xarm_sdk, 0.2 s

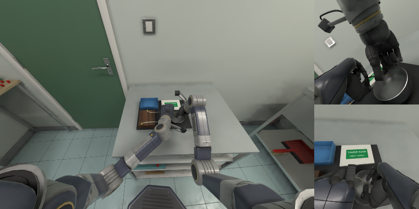R 566 -95 47, -14 46 -88, 86 -38 -33, 5, tips 18 33 106, 18 61 108, 6 43 75, -10 40 66, -22 40 60. L 590 -49 68, 64 -6 -77, -75 16 -64, 0, tips 18 -39 106, 19 -53 107, 7 -45 63, -10 -43 56, -22 -42 51. Base. Camera 114 5 615, 69 5 -72, 7 -100 0
right.set_servo_cartesian([566.5, -95.3, 47.3, -159.1, -20.1, 58.9])
right.set_gripper_position(41)
right.move_thumb(17.5, 32.6, 106.0)
right.move_index(18.1, 61.1, 108.1)
right.move_middle(6.3, 43.3, 74.5)
right.move_ring(-10.2, 40.2, 66.3)
right.move_little(-21.6, 39.5, 60.0)
left.set_servo_cartesian([590.3, -49.3, 67.6, -140.4, 3.0, -99.4])
left.set_gripper_position(0)
left.move_thumb(17.7, -38.5, 105.8)
left.move_index(19.2, -52.6, 107.4)
left.move_middle(6.5, -44.6, 62.8)
left.move_ring(-10.0, -42.8, 55.7)
left.move_little(-21.8, -41.6, 51.3)
base.move(0.0, 0.0, 0.0)

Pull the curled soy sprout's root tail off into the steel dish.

right.set_servo_cartesian([566.1, -95.2, 47.2, -159.1, -20.0, 58.9])
right.set_gripper_position(0)
right.move_thumb(17.5, 37.6, 107.0)
right.move_index(19.1, 56.1, 108.1)
right.move_middle(5.7, 43.3, 74.8)
right.move_ring(-10.2, 40.2, 66.6)
right.move_little(-21.3, 39.5, 60.1)
left.set_servo_cartesian([590.2, -49.3, 67.7, -140.4, 3.0, -99.4])
left.set_gripper_position(4)
left.move_thumb(18.3, -41.6, 104.6)
left.move_index(19.7, -48.9, 104.9)
left.move_ring(-10.1, -42.6, 55.7)
left.move_little(-21.1, -40.9, 52.0)
base.move(0.0, -0.1, 0.0)
